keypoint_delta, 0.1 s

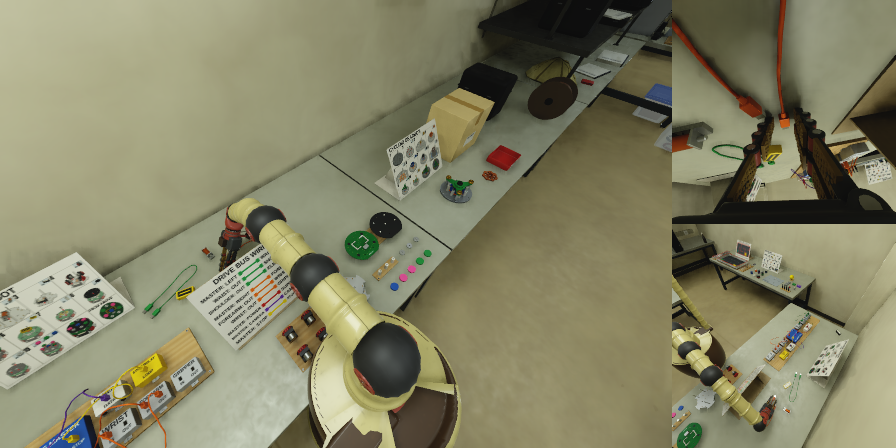R -492 1050 539, -31 78 -55, 73 -17 -66, 31. Base. Camera 1077, 0 80 60, 100 -1 0

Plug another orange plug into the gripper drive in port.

R500500500523495480478506521 B500500500
